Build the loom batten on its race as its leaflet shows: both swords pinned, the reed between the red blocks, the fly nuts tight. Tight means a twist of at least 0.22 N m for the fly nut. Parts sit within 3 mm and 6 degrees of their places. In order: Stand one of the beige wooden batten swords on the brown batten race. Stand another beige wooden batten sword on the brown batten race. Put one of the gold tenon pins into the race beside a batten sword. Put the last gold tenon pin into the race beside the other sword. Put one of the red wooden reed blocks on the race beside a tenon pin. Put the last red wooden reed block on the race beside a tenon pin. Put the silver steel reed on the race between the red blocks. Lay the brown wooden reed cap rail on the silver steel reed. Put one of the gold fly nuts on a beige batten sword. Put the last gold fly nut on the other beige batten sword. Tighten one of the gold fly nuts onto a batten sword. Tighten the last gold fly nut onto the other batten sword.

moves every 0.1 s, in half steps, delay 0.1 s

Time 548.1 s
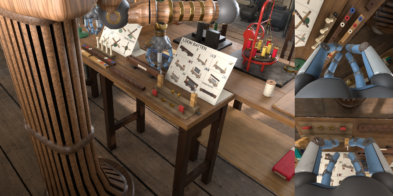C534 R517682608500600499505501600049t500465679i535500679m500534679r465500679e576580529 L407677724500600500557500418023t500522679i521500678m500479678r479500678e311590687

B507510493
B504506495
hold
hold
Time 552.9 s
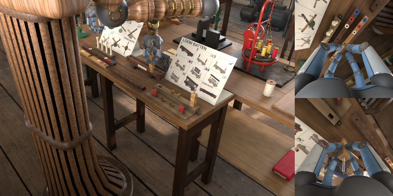C534 R505694645500600499433500574021t500480676i518500676m499520677r481500676e565584565 L409677728500600500555500417023t500522679i521500678m500479678r479500678e312590692

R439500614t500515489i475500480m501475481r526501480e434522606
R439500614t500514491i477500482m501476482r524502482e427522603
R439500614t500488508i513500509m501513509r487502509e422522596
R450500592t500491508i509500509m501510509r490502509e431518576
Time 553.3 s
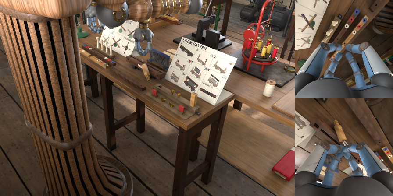C534 R491694670500600499433501574001t500489672i509500671m499509671r491498671e551589588 L409677728500600500555500417023t500522679i521500678m500479678r479500678e312589692

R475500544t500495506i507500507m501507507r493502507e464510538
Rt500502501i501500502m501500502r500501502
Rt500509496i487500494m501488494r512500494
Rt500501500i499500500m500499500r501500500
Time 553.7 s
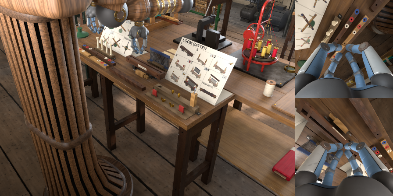C534 R486694680500600500433500574009t500485678i514500678m500514677r486500678e543591598 L409677728500600500555500417023t500522679i521500678m500479678r479500678e312590692

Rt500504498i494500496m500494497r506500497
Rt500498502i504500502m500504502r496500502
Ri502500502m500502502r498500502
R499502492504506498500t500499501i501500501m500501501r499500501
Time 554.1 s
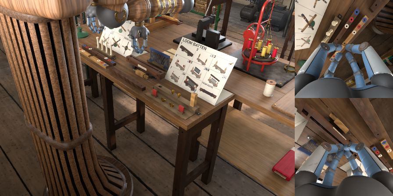C534 R486694680500600500433500574009t500485678i513500678m500514678r486500678e543591598 L409677728500600500555500417023t500522679i521500678m500479678r479500678e312590691

R499506484512512494500t500507496i491500495m500491495r509500495
R501512476523520489500t500501499i498500499m500499499r501500499 L502496494
R500518470529528487500t500504498i494500497m500495497r505500497
R497522468533534485500t500501500i498500500m500498500r501500500
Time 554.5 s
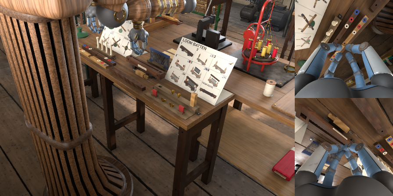C534 R486697676508599514445493583006t500487677i512500677m500513677r488500677e546590594 L409677728500600500555500417023t500522679i521500678m500479678r479500678e312590692

R492524467535536483500
R492524467536538482500i498500499e493530502
R495524466536538482500t500499501i502500501m500502501r498500501
R495524466536536482500t500500501m500501501r499500501
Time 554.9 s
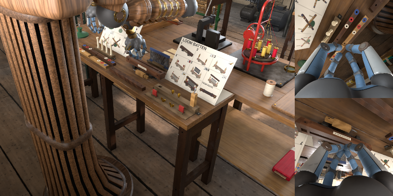C534 R486702671525591532464477591006t500486678i512500678m500512678r487500678e547594593 L409677728500600500555500417023t500522679i521500678m500479678r479500678e312590692

R495526469536536482500m500501501
R499532472535536483500
R502538477532532484500e458570516
R507548490524522488500e461560513
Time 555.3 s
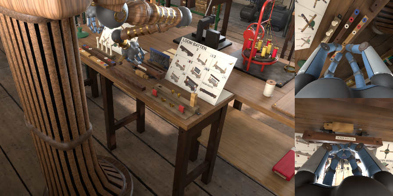C534 R486709665547575546486455588008t500486679i513500679m500514679r486500679e539612595 L409677728500600500555500417023t500522679i521500678m500479678r479500678e312590692

R515558503513514492500e471548506
R518554506e480532503
R514542505501502498500
R506530502
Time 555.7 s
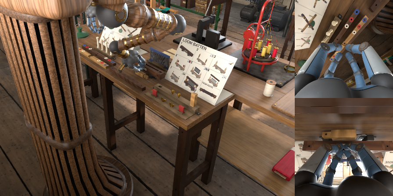C534 R489719667553571547490450586008t500486679i513500679m500514679r486500679e535619596 L409677728500600500555500417023t500522679i521500678m500479678r479500678e312590692

R501524498
R500514497
R496504495
R491504488t500498501
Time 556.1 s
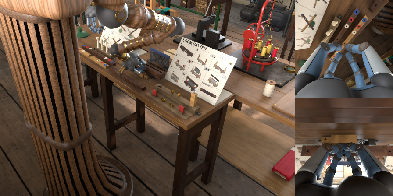C534 R489723667553570547490450586006t500488678i513501678m500514679r486500679e534622595 L409677728500600500555500417023t500522679i521500678m500479678r479500678e312590692

R485502484t500497501
R480502480i502499501
R478502476t500496502e491506506
R476502475i502498501e490504507
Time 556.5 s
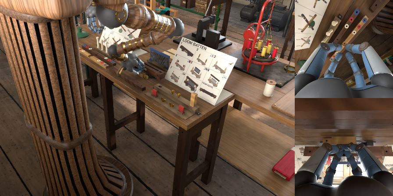C534 R486723664553570547490450586006t500489677i513501678m500514679r486500679e533623596 L409677728500600500555500417023t500522679i521500678m500479678r479500678e312590692

R478504476t500495502
R484504481t500495502i503498501
R489500484
R491492488t500501500i500501500
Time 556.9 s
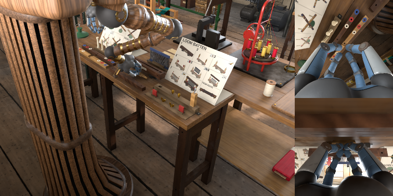C534 R482724660553571547490450586011t500484680i515499679m500514679r486500679e531625596 L409677728500600500555500417023t500522679i521500678m500479678r479500678e312590692

R495486494t500501499i501501499m500502499r498500500
R500472497499500502500t500495499i506501499m500507499r493500500
R503458500495500504500t500489499i512500500m500513500r487500500e516472502
R506454502484502511500t500485500i516500501m500517501r483500501e524462498
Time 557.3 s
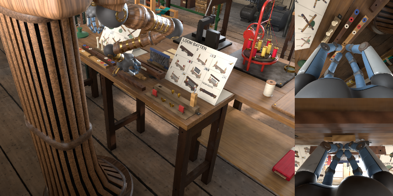C534 R481720659552572546491451587017t500481679i518500678m500517678r483500678e532624596 L409677728500600500555500417023t500522679i521500678m500479678r479500678e312590692

R506458505473502517500t500483500i518500501m500518501r482500501e530460493
R507464508465504524500t500487500i515500500m500515500r485500500e530464490
R504470508459504529500t500492500m500509500r491500500e524470491
R497482510455504531500e514482495
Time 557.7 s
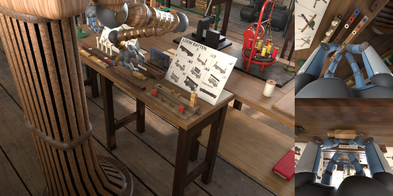C534 R482711661540588525499473596057t500461679i538500679m500538678r462500679e539614594 L409677728500600500555500417023t500522679i521500678m500479678r479500678e312590692

R491498508455504531500e498498503
R485510507460504530500e486512509
R485516507465504527500
R489514504473502520500
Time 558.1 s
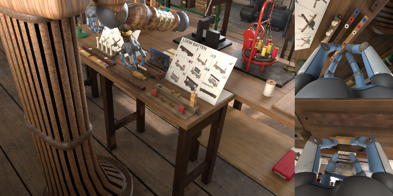C534 R479713662519598495504505600060t500460679i540500679m500540679r461500679e537616595 L409677728500600500555500417023t500522679i521500678m500479678r479500678e312590692

R493508502483502513500
R497504498492500507500
R500502497495500504500
hold
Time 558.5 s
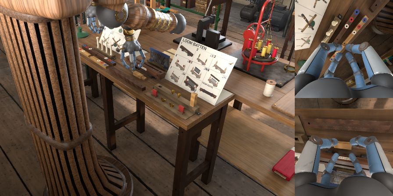C534 R477714662513598486504514599060t500460679i540500679m500540679r461500679e535618596 L409677728500600500555500417023t500522679i521500678m500479678r479500678e312590692

hold
hold
R506504495512500501500
R512508494522500501500
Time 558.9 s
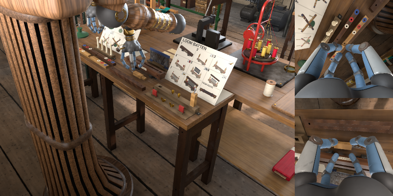C534 R478715662512598488504512599060t500460679i540500679m500540679r461500679e536618595 L409677728500600500555500417023t500522679i521500678m500479678r479500678e312590692

R518514493527502500500
R518516493529502501500e534508458
R515520493523500502500
R512526497517500500500
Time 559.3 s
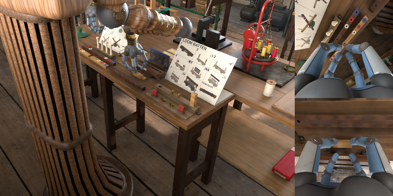C534 R481718662512599505505494600060t500460679i540500679m500540679r461500679e542620588 L409677728500600500555500417023t500522679i521500678m500479678r479500678e312590692

R508538499
R504542501
R503536500
R502528497
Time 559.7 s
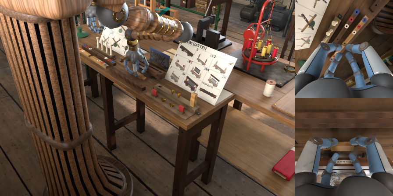C534 R482727663512599510505489599060t500460679i540500679m500540679r461500679e543625584 L409677728500600500555500417023t500522679i521500678m500479678r479500678e312590692

R501516496
R498508496
R495502496494500501500
R492502494487500501500e481492529
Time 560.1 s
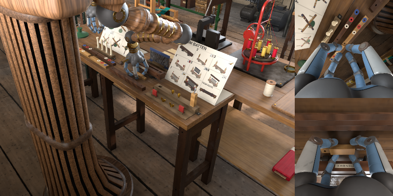C534 R482730662512599508505491599059t500460679i540500678m500540679r460500679e541627584 L409677728500600500555500417023t500522679i521500678m500479678r479500678e312590692

R490500493481500499500i500500501
R489498492477500498500
R487498491477500498500
R487500491478500499500i503499501
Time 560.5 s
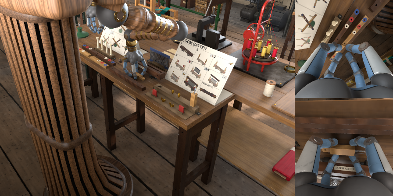C534 R480730661513599493505507600060t500460679i537501678m500540679r460500679e536625592 L409677728500600500555500417023t500522679i521500678m500479678r479500678e312590692

R493500492487500498500i504499502
Ri505499502
Ri505499502
Rt500502500i500499501m501498500r503500500
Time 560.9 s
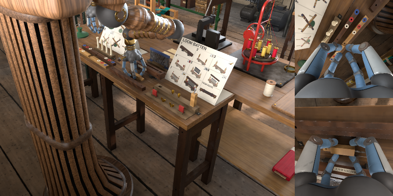C534 R479730660513598487506512599059t500460679i538501678m500539678r460500679e533625594 L409677728500600500555500417023t500522679i521500678m500479678r479500678e312590692

Rt500508500i493499501m501493500r508500500
Rt500512500i489499500m500489500r512500500
Rt500512500i488499500m500489500r512500500
R502500497500500500500t500509500i492500500m500492500r509500500
Rt500510494i485501492m501485492r517499491
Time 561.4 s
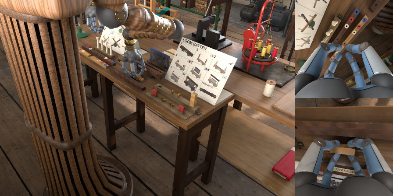C534 R479730660513598487505512599042t500470680i530499679m499532679r469501680e533625594 L409677728500600500555500417023t500522679i521500678m500479678r479500678e312590692

R502502497t500520486i470502480m502469480r532498478
Rt500528480i460503470m503459470r542496468
Rt500526483i465507475m506465476r537491474
Ri470514479m510471482r529482482
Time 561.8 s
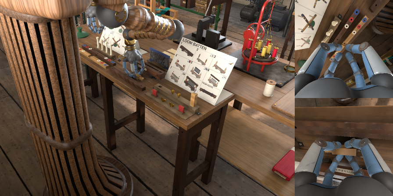C534 R479730660513598487505513599027t500475676i521491674m493522673r479511673e533625594 L409677728500600500555500417023t500522679i521500678m500479678r479500678e312590692

Ri472520481m510472482r526478483
Ri472521481m511472482r526476483
Ri472523480r526475481
Ri472524479m512472481r526473481
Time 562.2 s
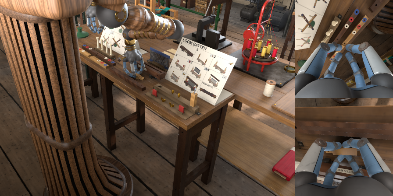C534 R479730660513598487505513599026t500476675i519489673m494521673r481512673e533625594 L409677728500600500555500417023t500522679i521500678m500479678r479500678e312590692

Rt500524484i472525479m513472481r526471481
Ri471527479r526469481
R502498497i471528478m514472481r526468480
Ri471529477m515472481
Rt499525484i471531477
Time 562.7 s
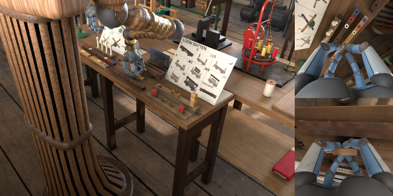C534 R479730660513598487505513599026t500476675i519489673m494522673r481512673e533625594 L409677728500600500555500417023t500522679i521500678m500479678r479500678e312590692

hold
Rt499524484m516471481
R500494497
R500484497t499525483m518471480
R500472497
R500460497
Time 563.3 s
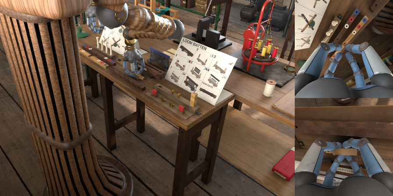C534 R479728660513598487505513599026t500476675i519489673m495522673r481512673e534624594 L409677728500600500555500417023t500522679i521500678m500479678r479500678e312590692

R501446496e510472507
R500432497t499525483m519471480r526467481e511464508
R500420500503502500500t499525483m520471480e515460506
R499410502506506499500t499525483r525467481e519460501
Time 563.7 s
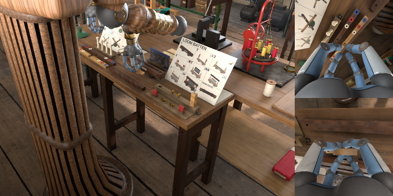C534 R479715660513598487506512599026t500476675i519489673m495522673r481512673e538616594 L409677728500600500555500417023t500522679i521500678m500479678r479500678e312590692

R497414508514512501500t499525483m520471479e522466494
R493432517526520502500t499525483m521471479
R491450523533528502500t498525483
R491462526539532501500t498525483m522471479
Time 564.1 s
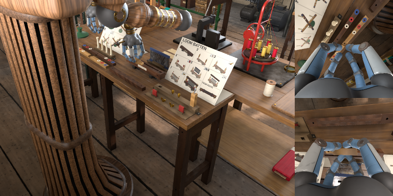C534 R478699664512599501517497598026t500476675i519489673m495522673r481512672e544612590 L409677728500600500555500417023t500522679i521500678m500479678r479500678e312590692

R490470527542534501500t498525483r524467482
R489474529542534501500t498525483
R489478529542532501500t498526482e501524486
R490484527542532501500t498526482m523471478e497528488
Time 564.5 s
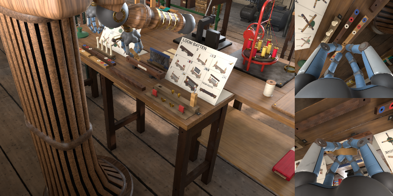C534 R476693670514596524539473588026t500476675i519489673m496522673r482513672e545615587 L409677728500600500555500417023t500522679i521500678m500479678r479500678e312590692

R488490526542532501500t498526482e489538492
R487494528543532502500t498526482e481546496
R487496528543532502500t498526482
R489500529543532499500t498526482
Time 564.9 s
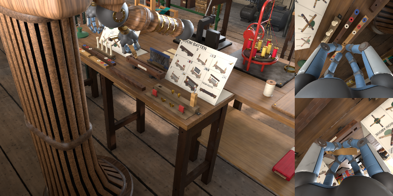C534 R474690679523583550560447560026t500477675i519489673m497522674r482513672e542625584 L409677728500600500555500417023t500522679i521500678m500479678r479500678e312590692

R487502528543534499500t498526482
R486504529543534499500t498526482e451554513
R487504531543532499500t498526482e445548517
R487504531543532499500t498526482r523466483e439548519
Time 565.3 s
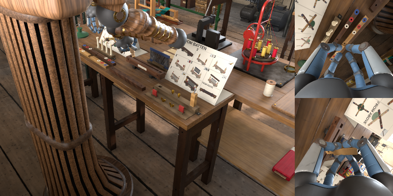C534 R472690686535568564571436529026t500477675i519489673m497522674r482513672e535634586 L409677728500600500555500417023t500522679i521500678m500479678r479500678e312590692

R486506529543534499500t498526482e432550522
R486506529543534499500t498526482e425546524
R486506532543532499500t498526482
R487506535543532499500t498526482e409554515
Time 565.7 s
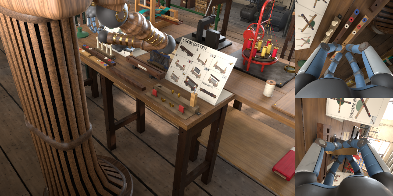C534 R469690694553547571574433489026t500477675i519488673m497522674r482513672e521645590 L409677728500600500555500417023t500522679i521500678m500479678r479500678e312590692

R490512537540530500500t498526481e402564505
R494524535533526499500t498526481e402556502
R499528529524518498500t498526482e418542499
R503528520514510498500t498526482e444532491
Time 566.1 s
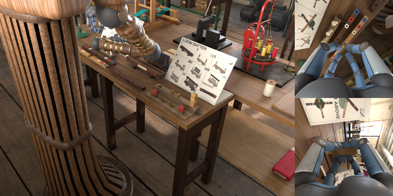C534 R468693703570526567567443452025t500477674i519488673m497522674r483514672e497658591 L409677728500600500555500417023t500522679i521500678m500479678r479500678e313590692

R506524512t498526481m522470478e465524487
R505514506t498526481e479516487
R503508500t498526481e488510493
Rt498526481
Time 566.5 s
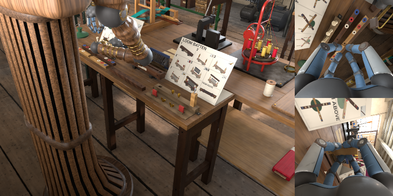C534 R469697706572523566565445448025t500477674i519488673m497522674r483514672e493662589 L409677728500600500555500417023t500522679i521500678m500479678r479500678e313590692

Rt498526481m521470478
Rt498526481
Rt498526481
Rt498526481
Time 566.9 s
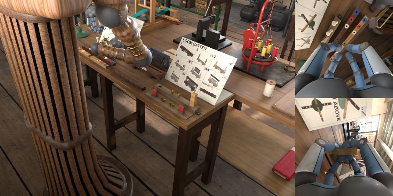C534 R469697706572523566565444448025t500477674i519488673m497522674r483514672e492663588 L409677728500600500555500417023t500522679i521500678m500479678r479500678e313590692

Rt498526481
Rt498526481
Rt498526481
Rt498526481
Rt498526481
Rt498526481
R501500498503500502500t498527481i471531478
R501504498506502505500t498527481e488510493
R504508498508504506500t498527481r522466484e481516489
R502510497510504507500t498527481e481516489
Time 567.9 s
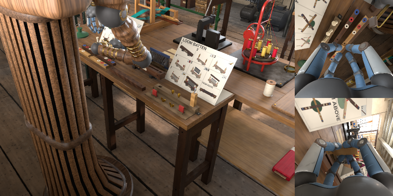C534 R469699707572523566566448445025t500477674i519488673m497522674r483514672e491665587 L409677728500600500555500417023t500522679i521500678m500479678r479500678e313590692

R502508497508502506500t498527481e486510492
R500510497t498527481e490506497
R501508498t498527481
R500510497t498527481
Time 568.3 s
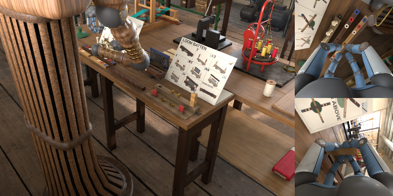C534 R469701707572522566567452443025t500477674i519488673m497522674r483514672e489667585 L409677728500600500555500417023t500522679i521500678m500479678r479500678e313590692

R501508496t498527481
R499510494t498527480
R501510496t498527480
R500510497t498527480
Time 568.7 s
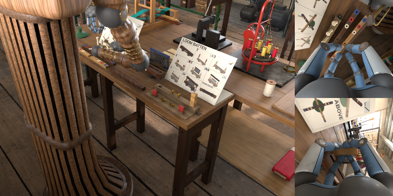C534 R469703707572522566567452443025t500477674i519488673m497522674r483514672e488667585 L409677728500600500555500417023t500522679i521500678m500479678r479500678e313590692

R500508497t498527480
R501508496t498527480
R501508496t498527480
R500510497t498527480
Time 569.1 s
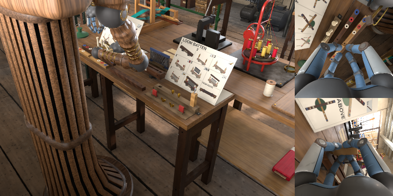C534 R469706707572522566567452443025t500477674i519488673m497522674r483514672e487668584 L409677728500600500555500417023t500522679i521500678m500479678r479500678e313590692

R501510498t498527480
R502508497t498527480
R501508496t498527480r521465484
R501508496t498527480
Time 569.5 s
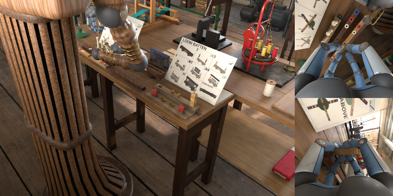C534 R469708707572522566567452443025t500477674i519488673m497522674r483514672e486668584 L409677728500600500555500417023t500522679i521500678m500479678r479500678e313590692

Rt498527480
R501502496t498527480
Rt498527480
Rt498527480
Rt499521485i473519482m513474483r519478487
